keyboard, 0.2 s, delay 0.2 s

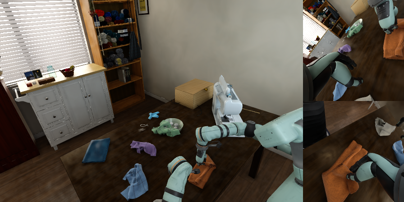R 237 788 683, 35 87 33, -64 49 -60, 2, tips 13 30 105, 17 44 106, 4 44 105. L 51 724 549, 1 100 0, 30 0 -95, 35, tips 13 -16 104, 18 -63 106, 3 -63 105. Base. Camera 845, -4 47 88, 100 8 0

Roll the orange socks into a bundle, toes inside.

R> a2 f7 s4 i1 q1 l1 x2
